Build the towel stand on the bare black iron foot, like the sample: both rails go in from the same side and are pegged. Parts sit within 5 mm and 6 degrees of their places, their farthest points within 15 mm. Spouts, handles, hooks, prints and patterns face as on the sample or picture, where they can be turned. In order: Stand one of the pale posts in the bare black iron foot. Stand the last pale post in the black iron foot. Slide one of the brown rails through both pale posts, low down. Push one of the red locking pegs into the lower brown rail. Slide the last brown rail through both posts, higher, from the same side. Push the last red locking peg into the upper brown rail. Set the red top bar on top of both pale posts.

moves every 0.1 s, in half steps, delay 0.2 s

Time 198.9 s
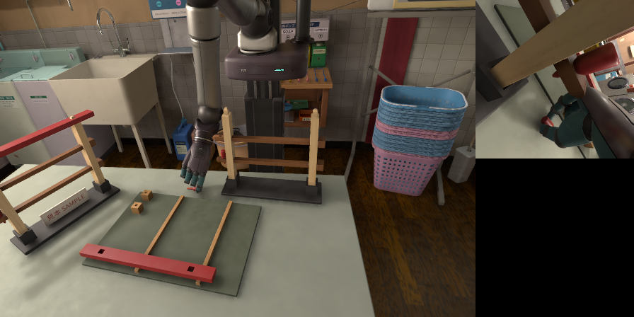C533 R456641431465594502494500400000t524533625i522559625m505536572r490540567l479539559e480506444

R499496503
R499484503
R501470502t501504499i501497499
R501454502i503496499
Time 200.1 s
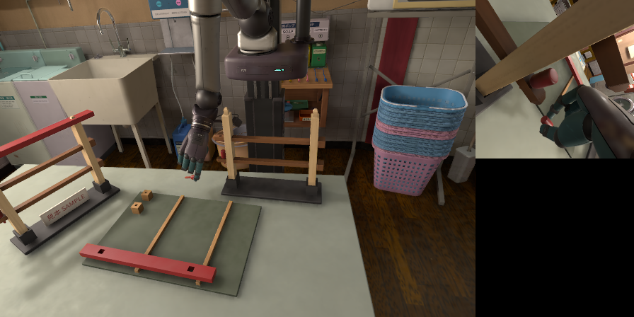C533 R456629431465594501494499400000t524534625i523560626m505536572r490540567l479539559e482493449

R504484505494502487500
R505472506488506477500
R506462508481508467500
R504454509472510458500
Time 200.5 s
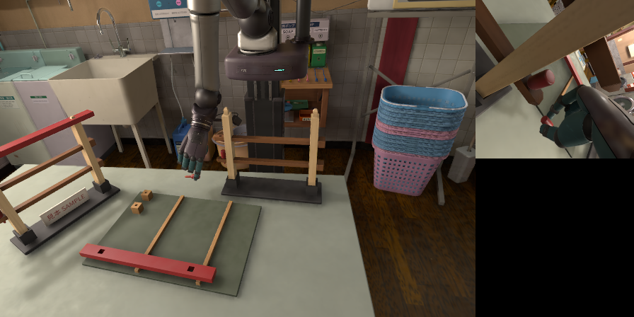C533 R457628431468595501493499400000t524534625i523560626m505536572r490540567l479539559e481492451

R502450510469510450500
R501448513467508447500
R503446512467506445500
R503442512467504445500
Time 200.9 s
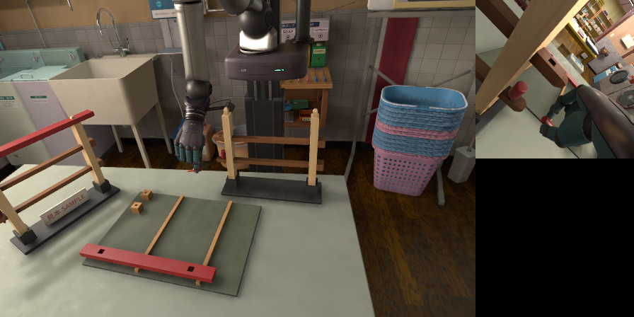C533 R459620432493599486485485402000t524534625i523560626m505536572r490540567l479539559e463485469

R505436511467500445500
R509430511472494447500
R515424513477486449500
R521418513487478456500
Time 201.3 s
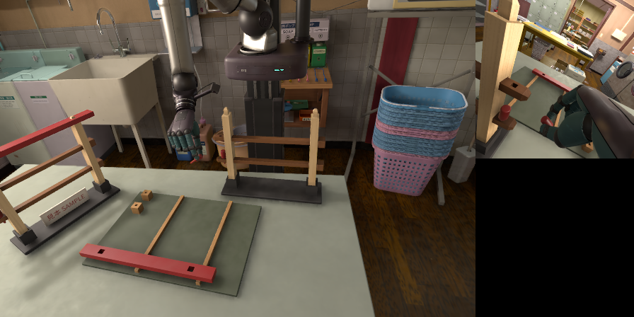C533 R460610433524591467477473407000t524534625i523560626m505536572r490540567l479539559e451484486

R527416512496472460500
R532420508503470468500
R533430505508470473500
R529448502509476481500
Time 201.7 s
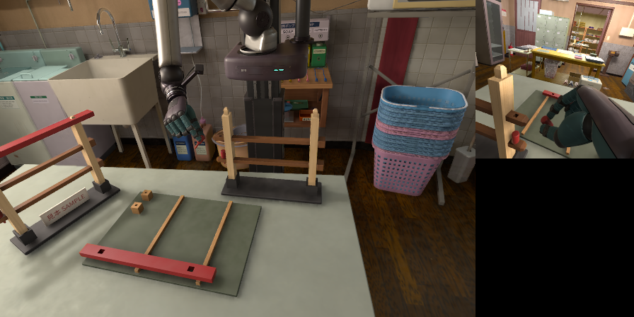C533 R465595434551579466481471406000t524534625i523560626m505536572r490540567l479539559e454478493

R522466501508482488500
R513482501
hold
hold
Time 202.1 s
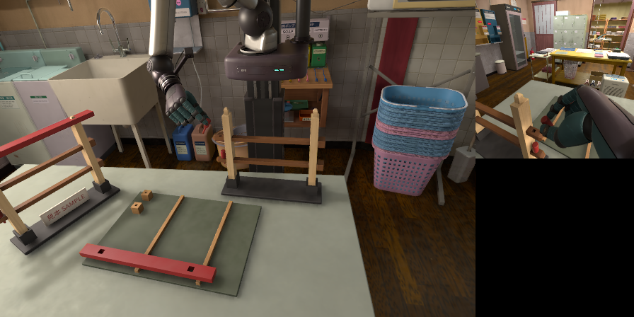C533 R470587435563574477492478403000t524534625i523560626m505536572r490540567l479539559e459474492

hold
R503500501501498493500
R504502500502498484500
R508504499504498470500
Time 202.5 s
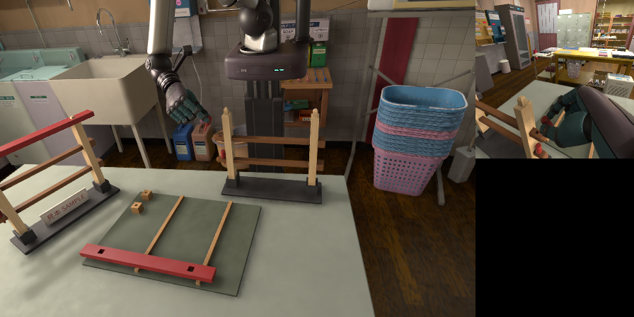C533 R470586435564574479492478403000t524534625i523560626m505536572r490540567l479539559e459474491

R510506498506498460500
R514508496507496453500
R515508495509496450500
R520510496506496456500
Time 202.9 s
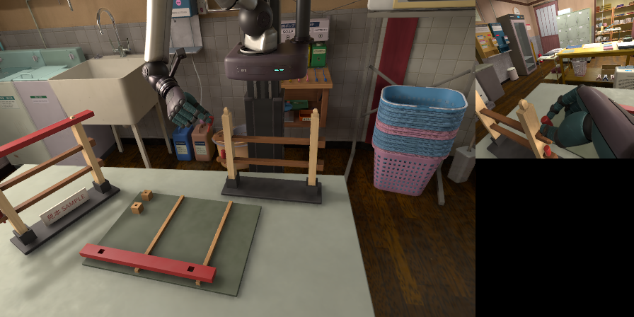C533 R472586434576562481490482402000t524534625i523560626m505536572r490540567l479539559e455478490

R522510495506496464500
R521510497503498477500
R516506497502500486500
hold
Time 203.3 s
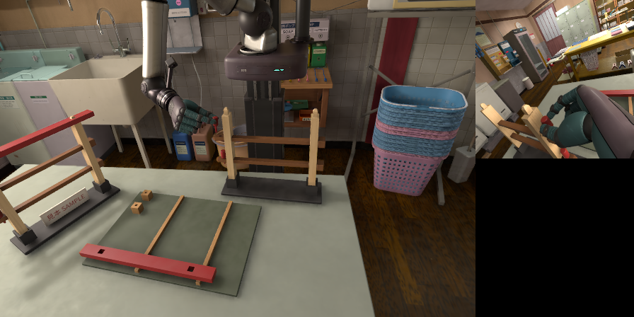C533 R476588433591540486489490401000t524534625i523560626m505536572r490540567l479539559e448489485

R504500500
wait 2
R503500501
R503502503501500502500
R505506502
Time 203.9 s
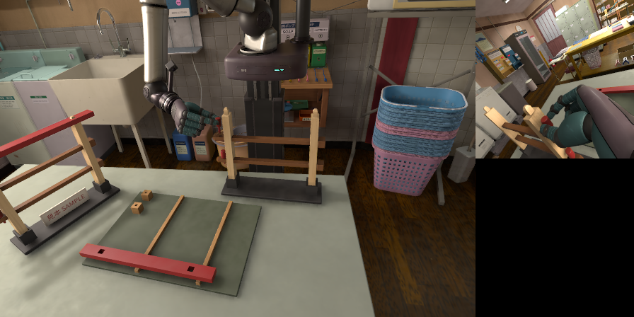C533 R477588433592537486488491401000t524534625i523560626m505536572r490540567l479539559e447490485

R505510502502500504500
R503512501
R503512501
R501510502
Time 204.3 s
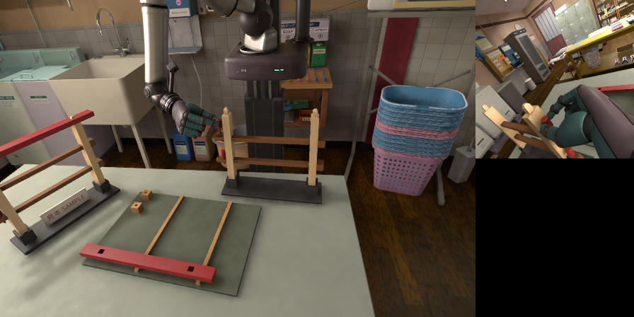C533 R477589433591539486489491401000t524534625i523560626m505536572r490540567l479539559e447491485

hold
hold
hold
Rt499492500i500506500
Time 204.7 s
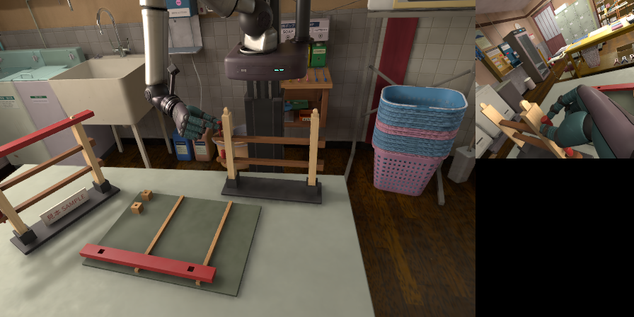C533 R477591433591539486489491401000t525534625i523560626m505536572r490540567l479539559e447492484

Rt499484499i500508500
Rt499484498
Rt498493499i499504500
Rt498503500i499500500
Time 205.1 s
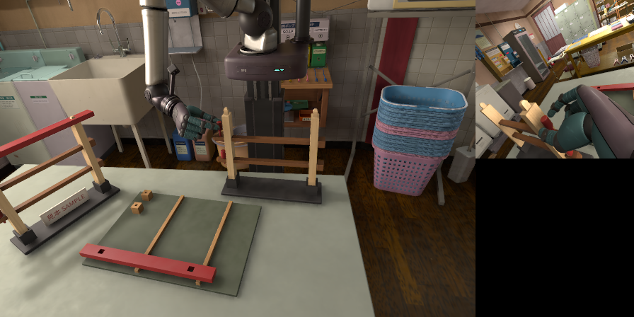C533 R477591433591539486489491401012t524524625i523565626m505536572r490540567l479539559e447492484

Rt498507501i499499500
Ri499499500
Rt500504500i499499500
Rt500502500
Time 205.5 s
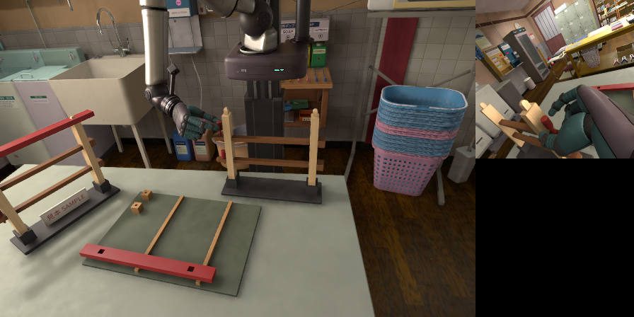C533 R477591433591539486489491401011t522525625i522566626m505536572r490540567l479539559e447492484

hold
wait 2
R503494503503504503500
R505488502507508506500
R508476503511512510500
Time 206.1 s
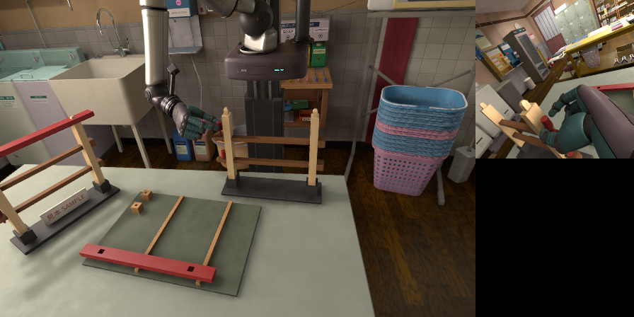C533 R477591433591539486488492401009t522526625i521566626m505536572r490540567l479539559e447491484

R508470503515516513500
R508470503513516514500
R508476503512512512500
R505486502
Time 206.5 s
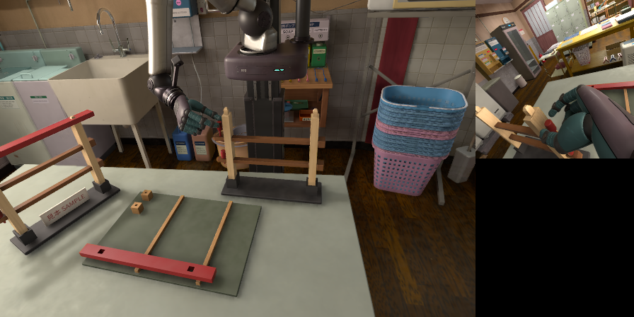C533 R478587433586547481480498402009t522526625i521566626m505536572r490540567l479539559e453482486

R503492501503504503500
hold
hold
hold
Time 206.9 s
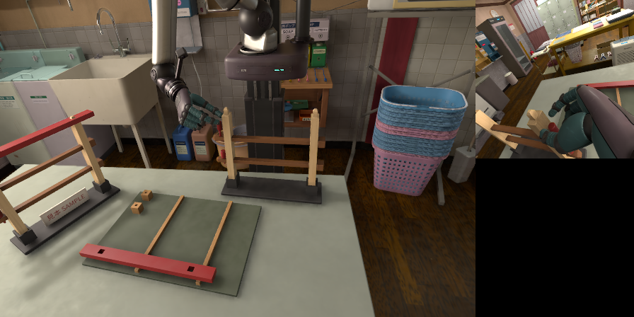C533 R479586433584550480477500403009t522526625i521566626m505536572r490540567l479539559e456478487

Rt500508500i500494500
Rt500516499i500490499
Ri500490498
Ri499489497
hold
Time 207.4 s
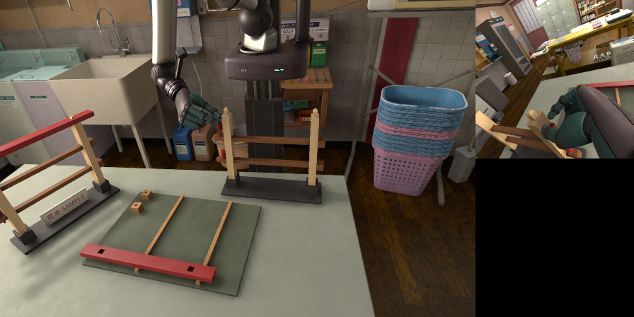C533 R478585433584550480477500403000t522539624i521557625m505536572r490540567l479539559e456478487

Ri500495499
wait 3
R501502502
R503508501
R503512501
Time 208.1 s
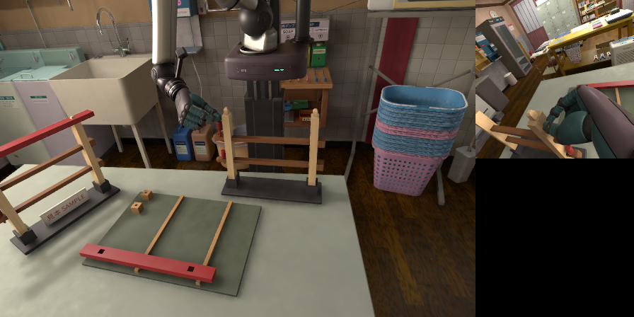C533 R478585433584550480477500403000t522540624i521552624m505536572r490540567l479539559e456478487

R501516502
R502514504
R502512504t498504498
R501508502t497505497i499496498
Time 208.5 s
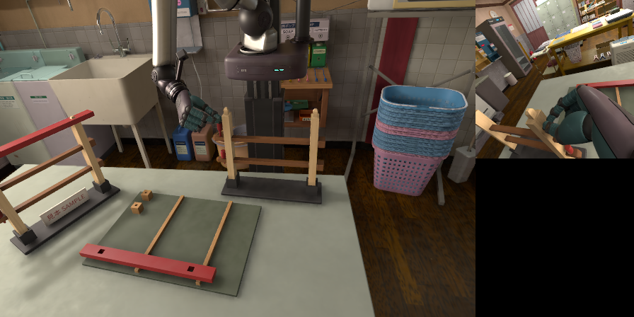C533 R479587433584550480477500403000t523540624i521552624m505536572r490540567l479539559e455480486

Rt496507496i499493497
Rt495508496i499491495
Rt495509496i499490495
Rt498505499i499495498
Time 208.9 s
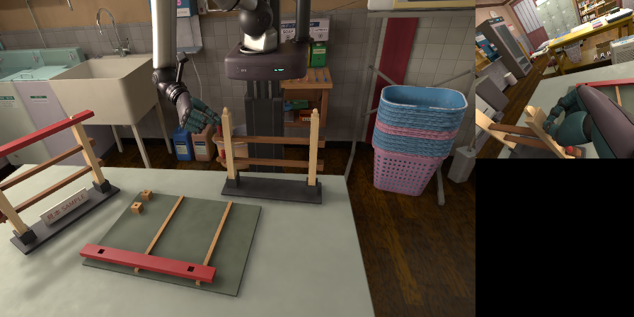C533 R479588433584550480477500403000t522541623i521552624m505536572r490540567l479539559e454481486

Rt499503500i500497499
Rt500502500i500498499
R501506502t500502500i500498499
R502508504
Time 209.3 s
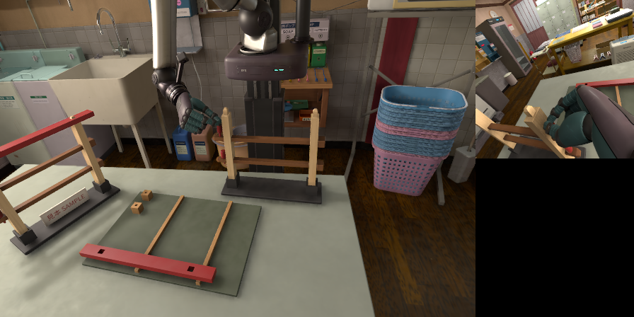C533 R479589433584550480477500403000t522541623i521552623m505536572r490540567l479539559e454481486

R502514504i500497499
R502518504t498504500i500494499
R501520502t497505499i500492498
R501516502t495506498i499490497
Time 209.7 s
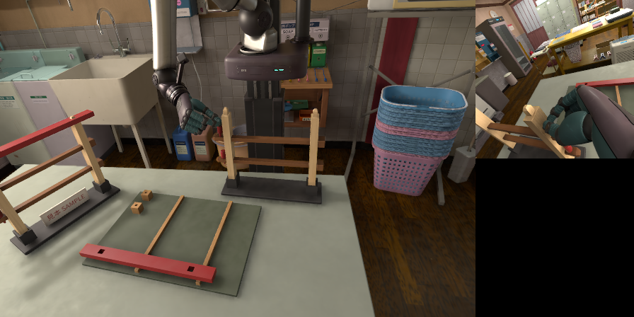C533 R479589433584550480477500403000t523541624i521552623m505536572r490540567l479539559e454482485

R501512502t497504499i499495498
Rt498503499i499498498
hold
Rt497505497i499497497
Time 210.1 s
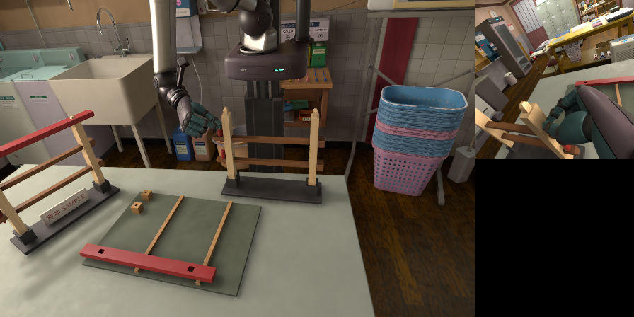C533 R479592433585549480477500403000t523540624i521551624m505536572r490540567l479539559e452484484

Rt496506497i499494497
Rt494507496i499491496
R501500502i499489496
R501494502t496508498i500490497
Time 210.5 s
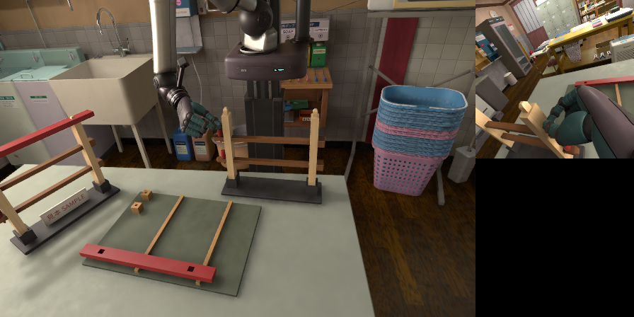C533 R479592433584549480477500403000t523541623i521552623m505536572r490540567l479539559e452484484

R497488503i500492497
R494480505t499505500i501497499
R475478509t501503500i500498499
R460482513t501502499i500498499
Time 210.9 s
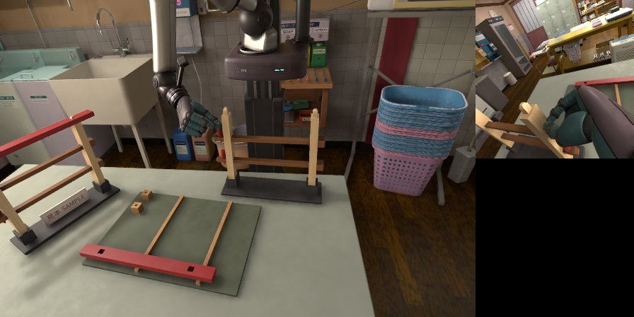C533 R478591433584550480477500403000t521540624i521551624m505536572r490540567l479539559e453483485

R454488514e492498517
R459492512t500502499
R475494507
R489498505
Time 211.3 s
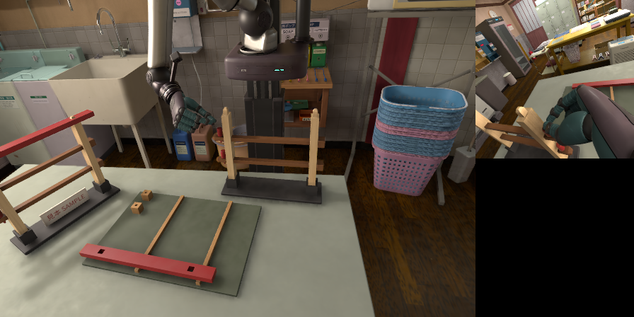C533 R472588435584550480476500403000t522540624i521552624m505536572r490540567l479539559e453481488

hold
hold
hold
R496498495500500504500t493490500i502512502m500499517
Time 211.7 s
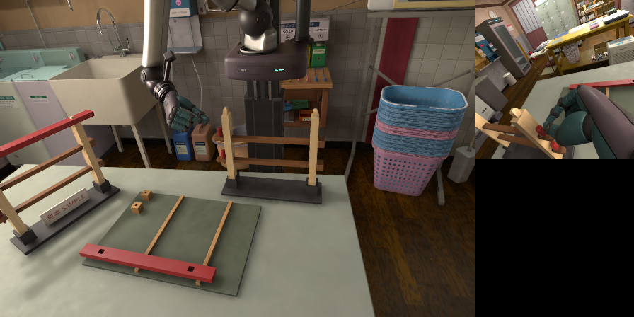C533 R469588435584550480477500403000t522540624i521552624m505536572r490540567l479539559e453481488

R489500485500500509500t493479501i502520502m501531551
R480506465500500520500t494480500i502519501m501534546
R474516446500502529500t498487500i501513500m501532527
R470530422500504539500m501519508
R471542406501504546500
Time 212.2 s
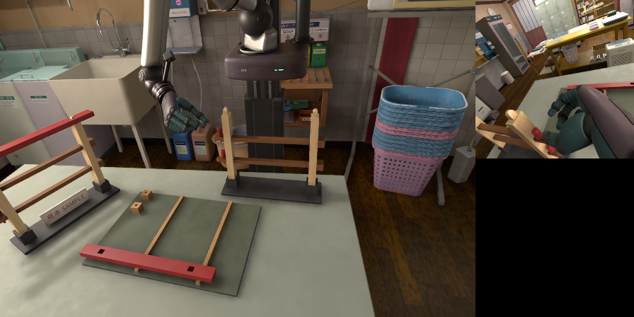C533 R467589431581556480477499403031t515521625i523571625m506563620r490540567l479539559e454481486

R471548395501504548500
R474550391504506549500e519516450
R474550391507508550500
R474550391509508551500
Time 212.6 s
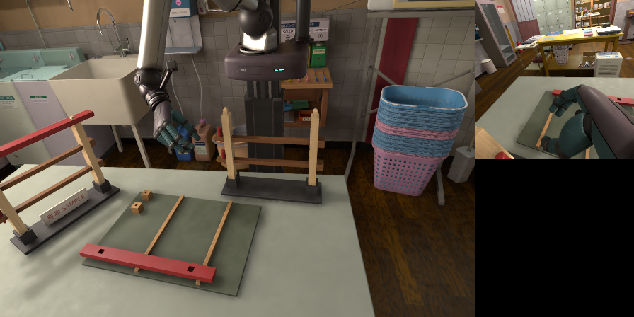C533 R461596415563574479476493403042t515518625i524575625m506575625r490540567l479539559e458483477

R474548391512506552500
R474548391513506553500
R473546394515506554500
R472546397517506554500
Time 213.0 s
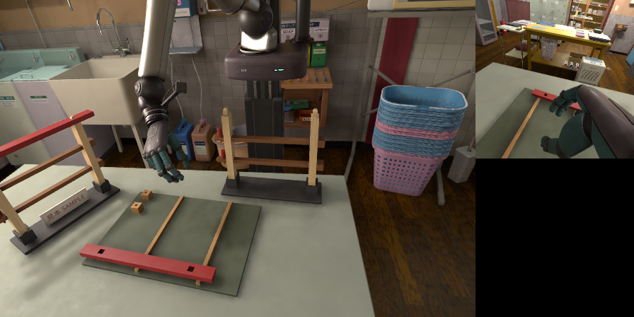C533 R455605398542589481474491404042t515518625i524575625m506575625r490540567l479539559e462486470

R470544397520506555500
R469544400521506556500
R468546405522506558500
R469548411524504559500
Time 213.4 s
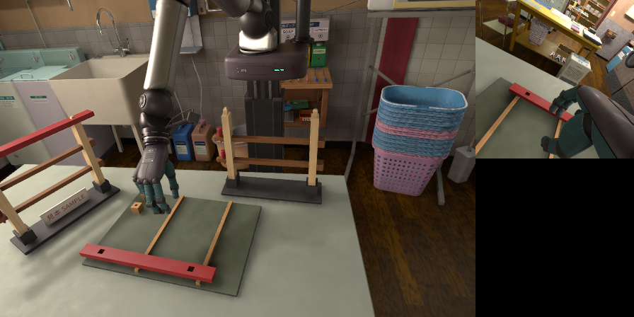C533 R449613380512599490474493404042t515518625i524575625m506575625r490540567l479539559e470492457

R472546423523502557500
R474544437521502552500
R481536458516500541500
R489526474510500528500
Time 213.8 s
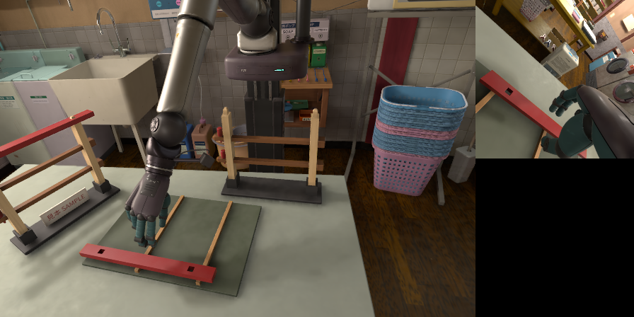C533 R443622365478598504473498404042t515518625i524575625m506575625r490540567l479539559e485505442

R493514490505500515500
hold
hold
hold
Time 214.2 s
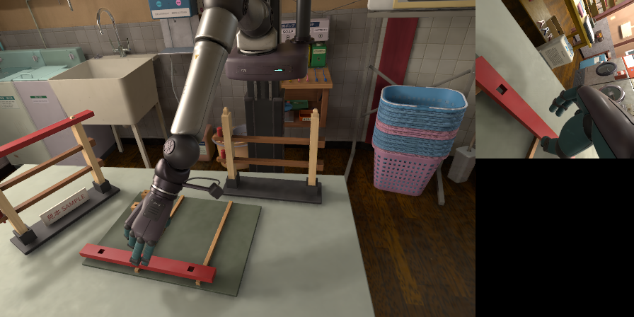C533 R440627359460591511473500404042t515518625i524575625m506575625r490540567l479539559e494516436

hold
R499504503
R497510503
R495520504
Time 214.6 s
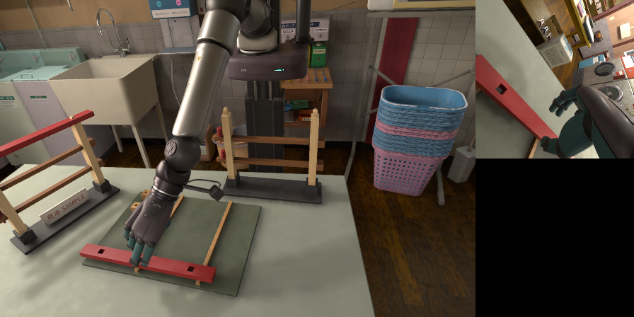C533 R439627359459591511473500404042t515518625i524575625m506575625r490540567l479539559e494516436

R494526505
R492532506
R492534506
R494532505
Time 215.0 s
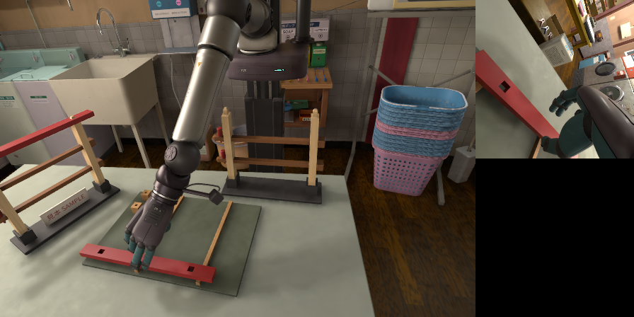C533 R438632359460591511473500404042t515518625i524575625m506575625r490540567l479539559e494520435

R493528503
R495522504
R495516504
hold
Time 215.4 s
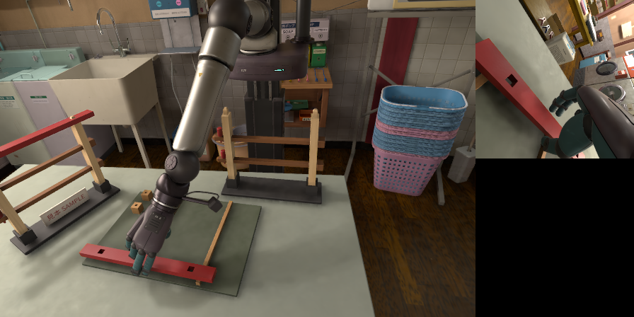C533 R437636360460591511473500404042t515518625i524575625m506575625r490540567l479539559e494524434

R499502503
hold
hold
Rt501511500i498491500m498489500
hold
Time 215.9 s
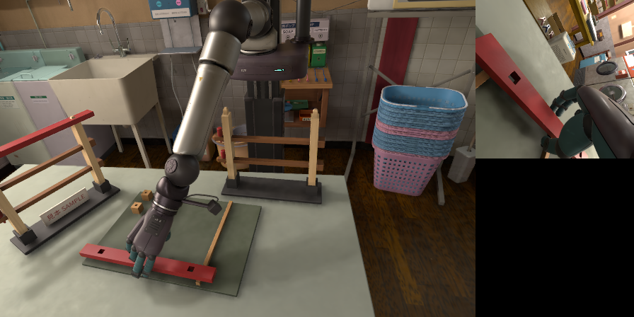C533 R437638360460591511473500404042t515518625i524575625m506575625r490540567l479539559e494526434

Ri498492500
Rt501505500i499496500m499496499
Rt501508499i499494499m499494498
Rt501511498i499492499m499492498
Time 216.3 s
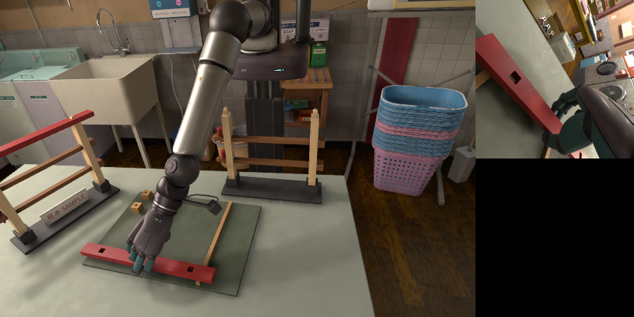C533 R437638360459591511473500404027t516525625i521567626m504567626r490540567l479539559e494526434

Rt502514497i499490498m500491497
Rt502517495i499490497m500491496
Rt502519495i500489497m501491496
Rt502520494m502492496
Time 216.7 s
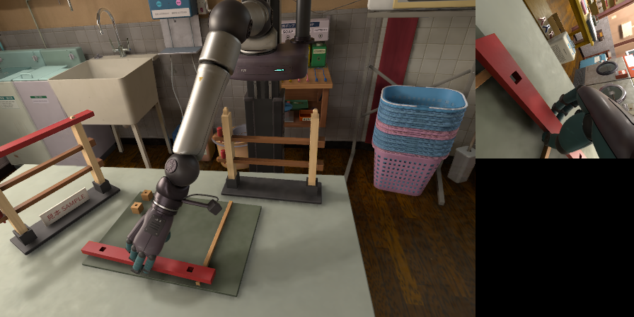C533 R437638360460591511473500404025t516525625i520565626m503565626r490540567l479539559e494526434

hold
hold
R501496502
R501490502
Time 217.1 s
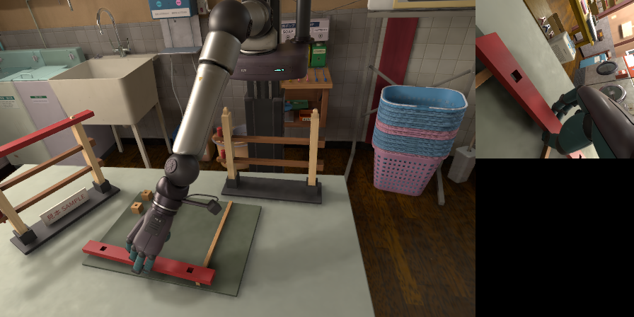C533 R437638360460591511473500404025t517526625i521566626m505565625r490540567l479539559e494526434

R501478502
R499464503
R501448502
R499442503
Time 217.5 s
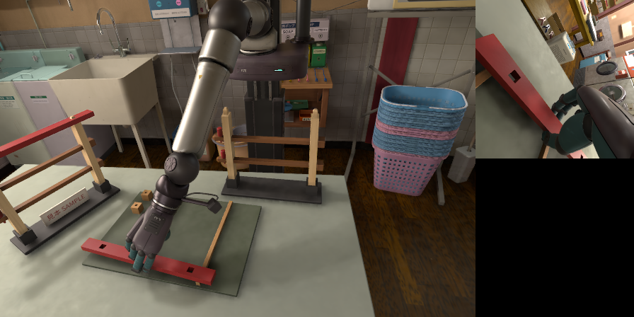C533 R437635360459591511473500404025t517526625i521566626m505565625r490540567l479539559e494523434

R501448502
R499462503
R501478502
R499488503
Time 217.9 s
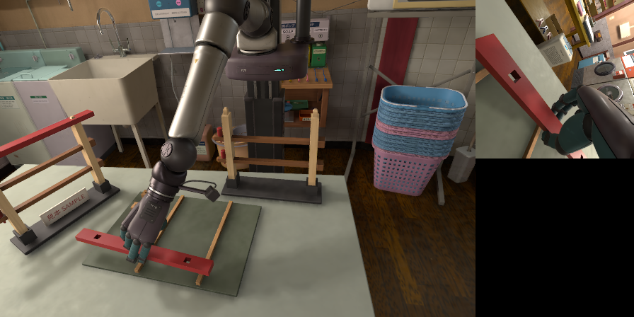C533 R437628360459591511473500404025t517526625i521566626m505565625r490540567l479539559e493517436

hold
hold
hold
R509494509
R522488519
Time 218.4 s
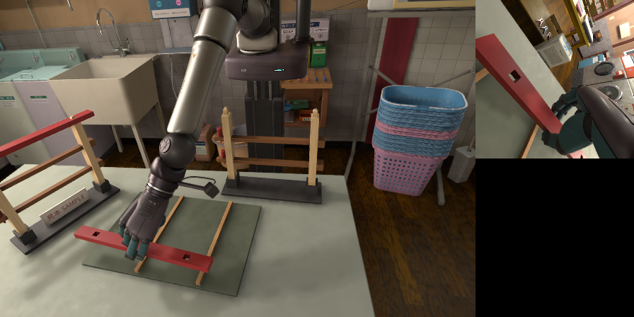C533 R437626360460591511473500404025t517526625i521566626m505565625r490540567l479539559e493515436

R546476534501500502500
R566462550
R588446564503500501500
R599432574
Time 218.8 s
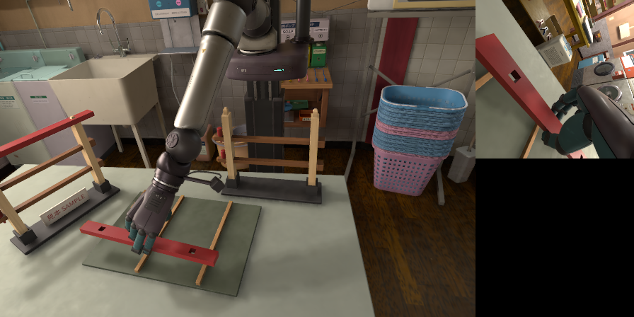C533 R441624363459591511473500404025t517526625i521566626m505565625r490540567l479539559e498512436

R603422579504500498500
R604418581504500500500
R604416581506500499500
R604416581e547390582
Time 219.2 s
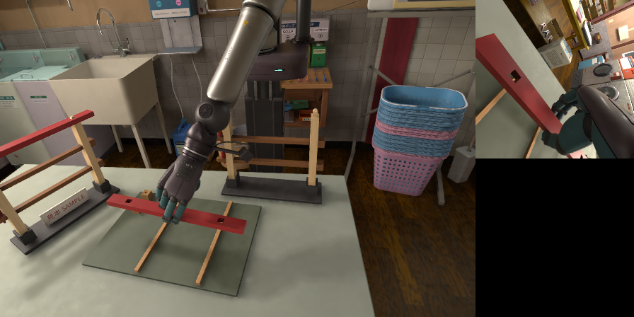C533 R461610377459590512474501404025t517526625i521566626m505565625r490540567l479539559e528497442

R601416580505500498500e525386592
R601416580505498498500e513390599
R602416582e506396607
R603416583504496498500e500402614
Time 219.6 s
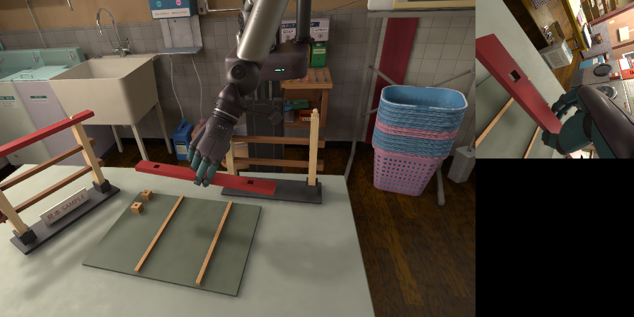C533 R476597388460590514474503404025t517526625i521566626m505565625r490540567l479539559e536484452

R602418586502496499500e494410619
R600420587501494497500
R602426591499494498500
R602432591499492498500
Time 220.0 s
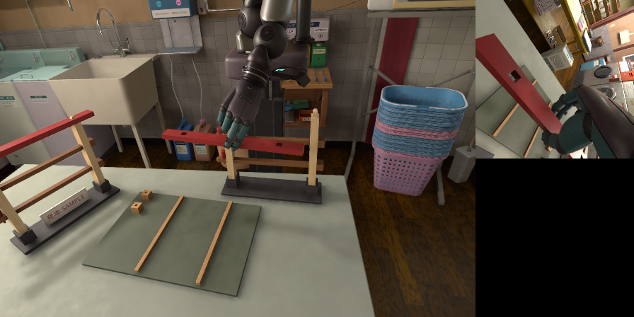C533 R496581404460591514476504403025t517526625i521566626m505565625r490540567l479539559e537463477

R594444587499492498500
R582458577498494496500
R559476559497494497500
R539488539
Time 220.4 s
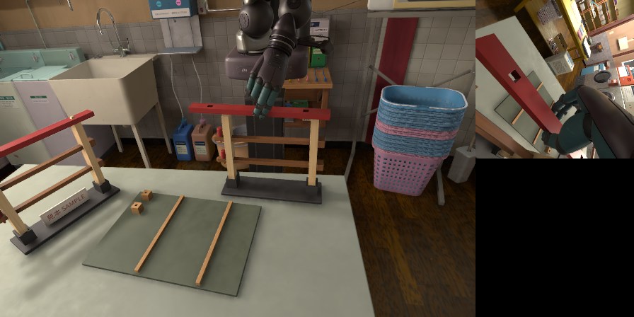C533 R511572417461591511480504402025t517526625i521566626m505565625r490540567l479539559e534455493

R521496522
hold
hold
hold
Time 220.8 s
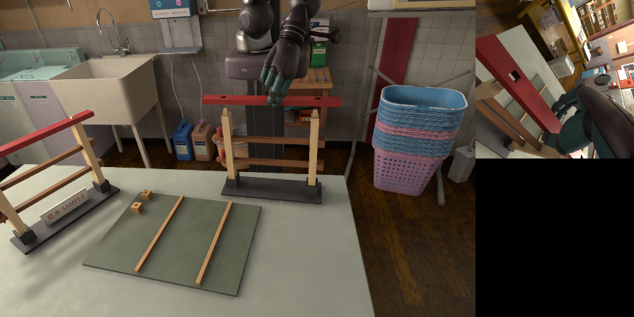C533 R518570424462592509482502402025t517526625i521566626m505565625r490540567l479539559e531452502

R496498502
hold
R496498502
R496498502
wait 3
R497502503501500502500
R495504502
R493508503502498504500
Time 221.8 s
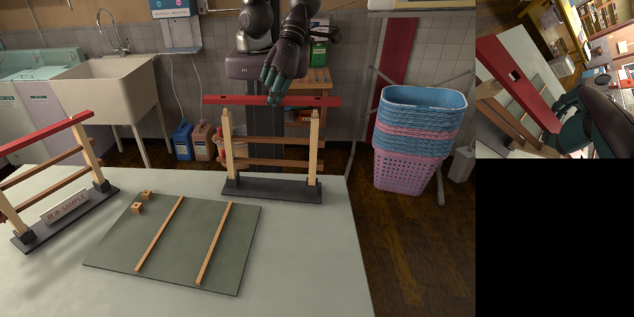C533 R518570424462592509482503402025t517526625i521566626m505565625r490540567l479539559e531452502

R493512503500498504500
R495514504501498506500
R497514503
R499512503
